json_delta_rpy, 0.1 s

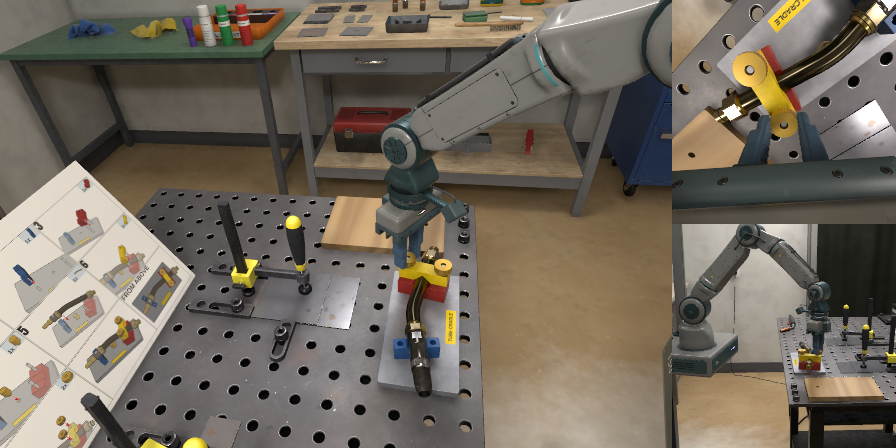R 582 -58 90, 1 0 -100, 33 94 0, 27. Base. Camera 391 491 626, 40 -67 -62, -89 -46 -8

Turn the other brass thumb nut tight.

{"arm": {"position": {"x": -0.1, "y": 0.0, "z": 0.0}, "rotation": {"roll": 0.1, "pitch": -0.3, "yaw": -2.7}, "grip": 0.16}}
